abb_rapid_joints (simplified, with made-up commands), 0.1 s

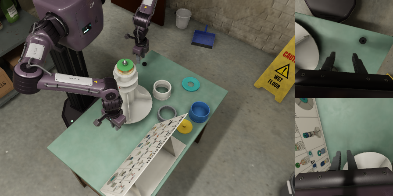R joints 113 56 -129 103 -69 8 53, 468 -318 872, 0 0 -100, -99 17 0, 15. L joints 106 43 -125 130 -64 -5 -8, 334 161 842, 0 0 -100, 0 100 0, 45. Torso joints 698. Base. Camera 856 -755 1915, -26 52 -82, 88 48 2
T_ROB_R: MoveAbsJ [113.2,56.4,-128.8,102.5,-68.5,8.0,53.1], v10, fine, tool0;
T_ROB_R: g_MoveTo 15.1;
T_ROB_L: MoveAbsJ [106.5,42.7,-125.2,130.0,-63.7,-5.5,-7.8], v10, fine, tool0;
T_ROB_L: g_MoveTo 44.9;
Set_torso [698.2];
Set_base [0.0,0.0,0.0];

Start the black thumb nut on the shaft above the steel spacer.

T_ROB_R: MoveAbsJ [113.0,56.4,-128.9,102.5,-68.4,7.9,53.1], v10, fine, tool0;
T_ROB_L: MoveAbsJ [96.1,51.9,-124.8,127.4,-63.0,-14.5,-6.7], v500, fine, tool0;
Set_torso [699.2];
Set_base [-0.2,-0.1,0.0];
